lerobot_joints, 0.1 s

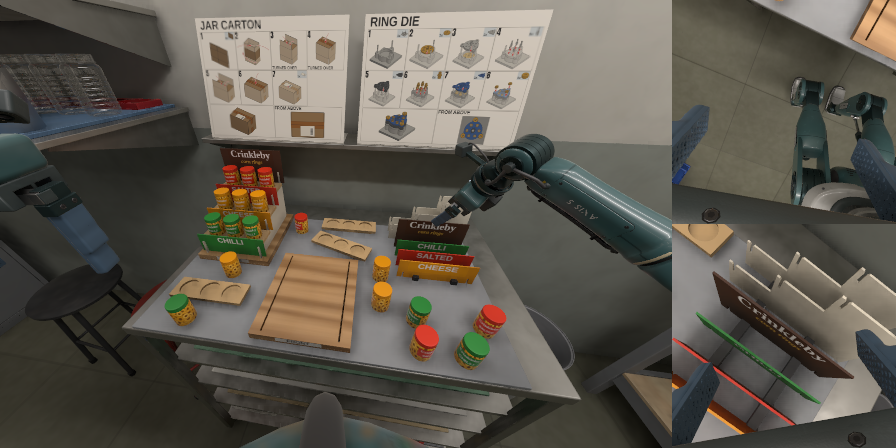R joints 68 56 -52 97 -116 79 -8, 590 -317 198, 57 7 -82, 56 -76 32, 106. L joints 3 125 26 122 -45 92 -139, 296 294 331, 0 0 -100, 0 -100 0, 110. Torso joints 404. Base. Head -2 36. Camera 117 -4 498, 81 -3 -59, -4 -100 0
{"right_j1.pos": 67.6, "right_j2.pos": 55.8, "right_j3.pos": -52.1, "right_j4.pos": 96.5, "right_j5.pos": -116.4, "right_j6.pos": 78.5, "right_j7.pos": -7.8, "right_grip.pos": 96, "left_j1.pos": 2.9, "left_j2.pos": 125.2, "left_j3.pos": 25.9, "left_j4.pos": 122.3, "left_j5.pos": -45.5, "left_j6.pos": 91.7, "left_j7.pos": -139.4, "left_grip.pos": 100, "t1.pos": 404.5, "forward.pos": 0.0, "left.pos": 0.0, "turn_left.pos": 0.0, "pan.pos": -2.4, "tilt.pos": 35.8}

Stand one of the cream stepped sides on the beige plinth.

{"right_j1.pos": 64.0, "right_j2.pos": 56.3, "right_j3.pos": -50.0, "right_j4.pos": 94.1, "right_j5.pos": -121.3, "right_j6.pos": 74.5, "right_j7.pos": 9.4, "right_grip.pos": 96, "left_j1.pos": 2.9, "left_j2.pos": 125.2, "left_j3.pos": 25.9, "left_j4.pos": 122.3, "left_j5.pos": -45.5, "left_j6.pos": 91.8, "left_j7.pos": -139.4, "left_grip.pos": 100, "t1.pos": 404.5, "forward.pos": -0.2, "left.pos": 0.1, "turn_left.pos": 0.0, "pan.pos": -2.4, "tilt.pos": 35.8}
